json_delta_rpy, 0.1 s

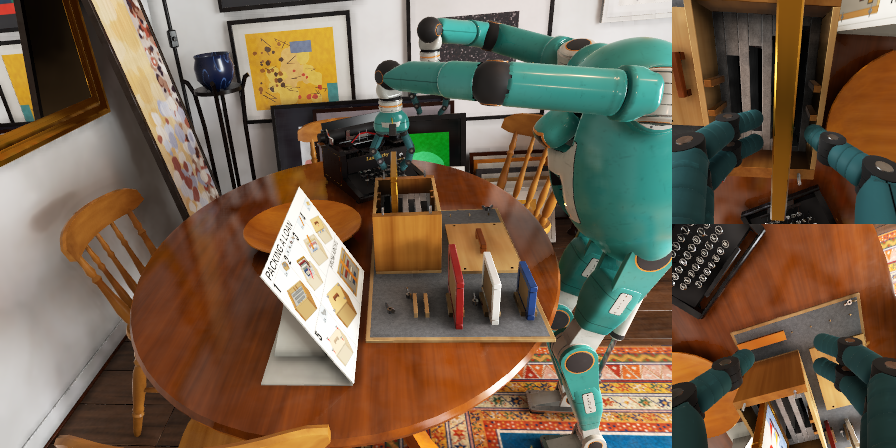R 439 -289 339, 0 -1 -100, -96 27 0, 50, tips 0 -34 145, 12 33 147, -12 33 147. L 561 0 272, -1 0 -100, 100 -2 -1, 34, tips 0 26 146, 12 -26 147, -12 -25 147. Base. Camera 567 1273 736, 12 -89 -44, -99 -8 -9

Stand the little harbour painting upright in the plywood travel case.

{"right": {"grip": 0.39}, "left": {"position": {"x": -0.5, "y": -0.1, "z": 0.6}, "rotation": {"roll": 0.0, "pitch": -0.3, "yaw": 0.0}, "grip": 0.26, "thumb": {"thumb_x": 0.0, "thumb_y": -2.1, "thumb_z": 0.7}, "index": {"index_x": 0.0, "index_y": 3.2, "index_z": -0.3}, "middle": {"middle_x": 0.0, "middle_y": 2.4, "middle_z": -0.3}}}
